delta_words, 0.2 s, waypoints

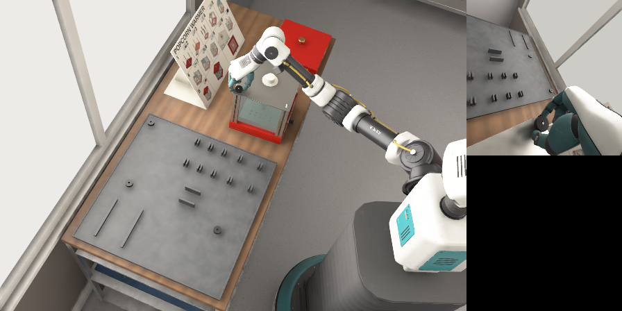R 128 1347 1085, -1 100 0, -94 -1 -35, 16, tips 17 26 124, 15 69 125, 6 45 69, -10 41 62, -22 41 56. Base. Camera 1583, 7 86 51, 100 -8 0

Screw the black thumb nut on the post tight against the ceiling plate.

R left 1 tipaway 0 open 2t489500500i510500500m500500499r500500500l500500500 B500500500
